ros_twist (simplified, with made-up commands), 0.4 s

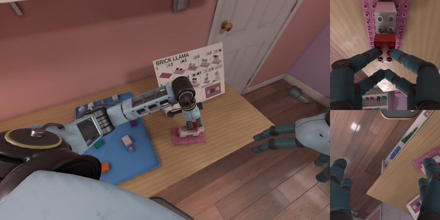R 361 -161 320, 0 0 -100, 0 100 0, 112, tips 19 -66 131, 19 66 131, -19 66 131, -19 -66 131. L 484 83 116, 19 -27 -94, 82 57 0, 13, tips 18 14 130, 19 -15 131, -19 -5 127, -19 5 127. Base. Camera 120 35 643, 54 30 -79, 48 -88 0

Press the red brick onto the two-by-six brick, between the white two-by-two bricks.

right_twist: {linear: {x: -0.001, y: 0.002, z: 0.000}, angular: {x: 0.00, y: 0.00, z: 0.00}}
right_gripper: {position: 0.112}
right_thumb: {thumb_x: 0.000, thumb_y: 0.000, thumb_z: 0.000}
right_index: {index_x: 0.000, index_y: 0.000, index_z: 0.000}
right_middle: {middle_x: 0.000, middle_y: 0.000, middle_z: 0.000}
right_ring: {ring_x: 0.000, ring_y: 0.000, ring_z: 0.000}
left_twist: {linear: {x: 0.002, y: 0.000, z: 0.000}, angular: {x: 0.00, y: 0.00, z: 0.00}}
left_gripper: {position: 0.000}
left_thumb: {thumb_x: 0.000, thumb_y: 0.025, thumb_z: 0.017}
left_index: {index_x: 0.000, index_y: -0.037, index_z: 0.035}
left_middle: {middle_x: 0.000, middle_y: -0.037, middle_z: 0.030}
left_ring: {ring_x: 0.000, ring_y: 0.037, ring_z: 0.030}
cmd_vel: {linear: {x: 0.000, y: 0.000}, angular: {z: 0.000}}
